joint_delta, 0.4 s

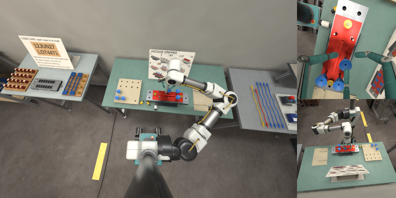R joints 101 48 -77 124 104 -103 96, 495 -158 177, 1 -1 -100, 95 -30 1, 49, tips 0 -31 200, 27 16 199, -27 16 199. Torso joints 296. Base. Camera 102 -8 955, 36 1 -93, 1 -100 -1

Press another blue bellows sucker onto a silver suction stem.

R519349486466509525627501i500500500m500500500 B500500500
